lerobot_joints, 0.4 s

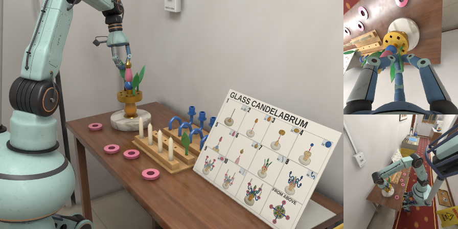R joints -26 15 89 -18 80 3, 418 138 244, -8 -29 -95, 86 45 -22, 2, tips 0 -11 144, 7 5 146, -7 -3 144. Torso joints 175. Base. Camera -538 -1146 669, 65 66 -38, 71 -70 -1
{"j1.pos": -26.4, "j2.pos": 14.7, "j3.pos": 88.8, "j4.pos": -18.2, "j5.pos": 79.7, "j6.pos": 2.7, "grip.pos": 1, "thumb_x.pos": 0.0, "thumb_y.pos": -11.4, "thumb_z.pos": 144.4, "index_x.pos": 6.9, "index_y.pos": 5.0, "index_z.pos": 146.1, "middle_x.pos": -6.5, "middle_y.pos": -2.7, "middle_z.pos": 144.2, "t1.pos": 175.3, "forward.pos": 0.0, "left.pos": 0.0, "turn_left.pos": 0.0}

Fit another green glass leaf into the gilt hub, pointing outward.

{"j1.pos": -26.3, "j2.pos": 14.8, "j3.pos": 89.0, "j4.pos": -18.2, "j5.pos": 79.3, "j6.pos": 2.8, "grip.pos": 2, "thumb_x.pos": 0.0, "thumb_y.pos": -0.7, "thumb_z.pos": 138.2, "index_x.pos": -9.3, "index_y.pos": -9.8, "index_z.pos": 133.0, "middle_x.pos": 13.5, "middle_y.pos": -5.7, "middle_z.pos": 132.2, "t1.pos": 175.3, "forward.pos": -0.2, "left.pos": -0.1, "turn_left.pos": 0.0}
